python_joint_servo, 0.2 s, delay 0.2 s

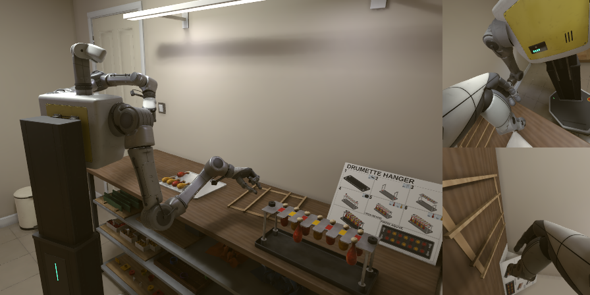R joints -12 16 20 119 -25 -60 -12, 390 -654 141, -7 -80 -60, 97 -20 16, 16, tips 15 28 134, 17 74 135, 6 47 80, -11 43 71. L joints 97 40 -66 121 132 -65 -45, 373 -67 388, 0 0 -100, 79 61 0, 35, tips 14 -25 134, 25 -77 136, 7 -76 135, -11 -44 71. Torso joints 874. Base. Camera -832 -964 691, 89 36 -27, 38 -92 2
right.servo_j([-0.214, 0.282, 0.352, 2.081, -0.429, -1.056, -0.213])
right.gripper.move(0.016)
right.move_thumb(0.015, 0.028, 0.134)
right.move_index(0.017, 0.074, 0.135)
right.move_middle(0.006, 0.047, 0.080)
right.move_ring(-0.011, 0.043, 0.071)
left.servo_j([1.699, 0.695, -1.144, 2.115, 2.301, -1.126, -0.781])
left.gripper.move(0.035)
left.move_thumb(0.014, -0.025, 0.134)
left.move_index(0.025, -0.077, 0.136)
left.move_middle(0.007, -0.076, 0.135)
left.move_ring(-0.011, -0.044, 0.071)
torso.move(0.874)
base.move(0.000, 0.000, 0.000)

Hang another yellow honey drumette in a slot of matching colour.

right.servo_j([-0.255, 0.428, 0.231, 2.130, 0.107, -1.037, -0.275])
left.move_ring(-0.011, -0.043, 0.070)
